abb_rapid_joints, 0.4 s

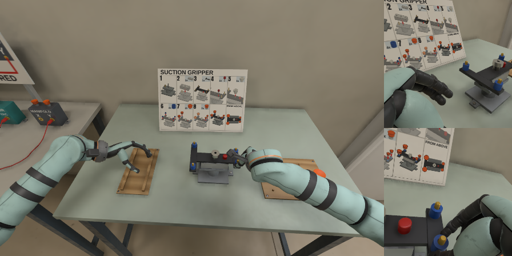R joints 38 43 -49 116 47 -99 136, 483 -135 114, 21 37 -91, 85 -53 -2, 12, tips 13 21 105, 13 55 106, 5 37 60. L joints 17 47 -14 103 110 -68 33, 439 187 151, -26 -72 -65, -94 34 0, 55, tips 12 -6 105, 18 -73 106, 3 -73 106. Torso joints 340. Base. Camera 98 5 626, 73 4 -68, 6 -100 0
T_ROB_R: MoveAbsJ [38.2,43.2,-49.3,116.1,47.0,-99.0,135.8], vmax, fine, tool0;
T_ROB_R: g_MoveTo 12.2;
T_ROB_R: Set_thumb [12.6,21.2,104.9];
T_ROB_R: Set_index [13.1,55.3,105.5];
T_ROB_R: Set_middle [4.9,36.7,60.2];
T_ROB_L: MoveAbsJ [17.4,47.4,-14.3,102.7,110.4,-67.7,32.8], vmax, fine, tool0;
T_ROB_L: g_MoveTo 55.0;
T_ROB_L: Set_thumb [12.4,-5.7,104.8];
T_ROB_L: Set_index [17.7,-73.3,105.8];
T_ROB_L: Set_middle [3.0,-73.3,105.6];
Set_torso [340.1];
Set_base [0.0,0.0,0.0];

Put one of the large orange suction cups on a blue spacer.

T_ROB_R: MoveAbsJ [38.2,43.4,-49.1,116.5,47.3,-99.3,135.9], vmax, fine, tool0;
T_ROB_R: g_MoveTo 17.0;
T_ROB_R: Set_thumb [12.7,18.3,104.9];
T_ROB_R: Set_index [13.1,59.3,105.5];
T_ROB_R: Set_middle [4.9,36.7,62.2];
T_ROB_L: Set_thumb [12.5,-5.4,104.8];
T_ROB_L: Set_index [17.7,-73.4,105.8];
T_ROB_L: Set_middle [3.0,-73.5,105.6];
Set_base [-0.1,0.0,0.0];
